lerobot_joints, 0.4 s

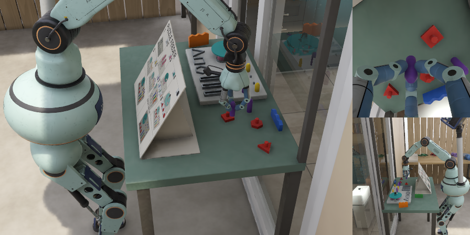R joints 20 39 88 5 46 -54, 513 -182 97, 0 3 -100, 86 52 1, 13, tips 0 -14 146, 12 7 146, -13 8 146. Torso joints 284. Base. Camera 219 -1295 978, 7 77 -63, 99 -12 -3
{"j1.pos": 19.5, "j2.pos": 39.2, "j3.pos": 88.4, "j4.pos": 5.2, "j5.pos": 46.4, "j6.pos": -54.0, "grip.pos": 9, "thumb_x.pos": 0.0, "thumb_y.pos": -14.4, "thumb_z.pos": 146.3, "index_x.pos": 11.7, "index_y.pos": 7.3, "index_z.pos": 146.1, "middle_x.pos": -12.8, "middle_y.pos": 7.6, "middle_z.pos": 146.0, "t1.pos": 284.5, "forward.pos": 0.0, "left.pos": 0.0, "turn_left.pos": 0.0}

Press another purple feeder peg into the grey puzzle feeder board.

{"j1.pos": 10.1, "j2.pos": 39.4, "j3.pos": 82.4, "j4.pos": 3.7, "j5.pos": 50.9, "j6.pos": -27.8, "grip.pos": 0, "thumb_x.pos": 0.0, "thumb_y.pos": -4.6, "thumb_z.pos": 141.8, "index_x.pos": -0.3, "index_y.pos": -0.5, "index_z.pos": 138.9, "middle_x.pos": -0.6, "middle_y.pos": 0.7, "middle_z.pos": 139.7, "t1.pos": 284.4, "forward.pos": -0.1, "left.pos": 0.1, "turn_left.pos": 0.0}
